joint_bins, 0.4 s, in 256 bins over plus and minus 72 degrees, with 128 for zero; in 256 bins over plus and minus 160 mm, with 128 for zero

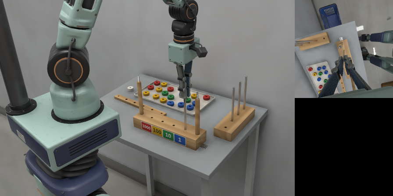R joints 32 19 23 127 -13 37 81, 394 -70 197, 0 0 -100, -98 -18 0, 7. Torso joints 414. Base. Camera -379 -819 781, 55 68 -49, 75 -66 -7

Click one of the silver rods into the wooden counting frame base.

130 131 131 129 123 125 132 0 129 128 128 128
